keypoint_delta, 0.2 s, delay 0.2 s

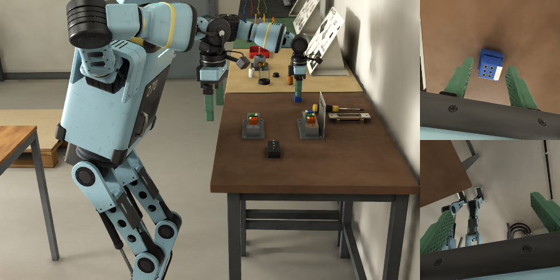R -3 480 1312, 0 100 0, -23 0 -97, 110. L 352 715 2125, 0 100 1, -8 1 -100, 48. Base. Camera 758, -1 40 92, 100 3 0

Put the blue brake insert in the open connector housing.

R500500500 L500504500503501540497501460
